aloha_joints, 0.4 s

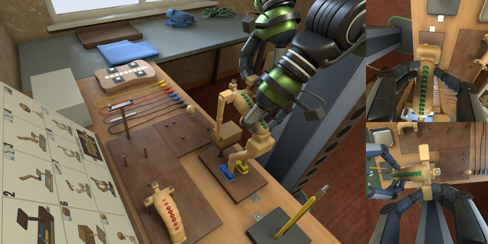R joints -41 -9 129 28 -87 127, 337 53 295, 19 4 -98, 13 -99 -2, 13, tips 0 -15 143, 12 15 145, -12 15 145. L joints -12 -21 129 -4 -73 -158, 367 144 231, -7 -15 -99, 99 10 -9, 27, tips 0 21 143, 12 -21 145, -12 -25 146. Torso joints 816. Base. Camera 669 382 558, -30 -66 -69, -92 40 2
[-0.214, -0.364, 2.254, -0.078, -1.274, -2.765, 0.21, 0.000, 0.021, 0.143, 0.012, -0.021, 0.145, -0.012, -0.025, 0.146, -0.716, -0.154, 2.252, 0.483, -1.519, 2.209, 0.10, 0.000, -0.015, 0.143, 0.012, 0.015, 0.145, -0.012, 0.015, 0.145, 0.816, 0.000, 0.000, 0.000]

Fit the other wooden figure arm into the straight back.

[-0.214, -0.367, 2.243, -0.077, -1.263, -2.764, 0.09, 0.000, -0.004, 0.132, 0.012, -0.002, 0.139, -0.012, 0.001, 0.136, -0.714, -0.161, 2.243, 0.485, -1.506, 2.200, 0.00, 0.000, 0.008, 0.132, 0.012, -0.006, 0.136, -0.012, -0.007, 0.135, 0.815, 0.000, 0.000, 0.000]
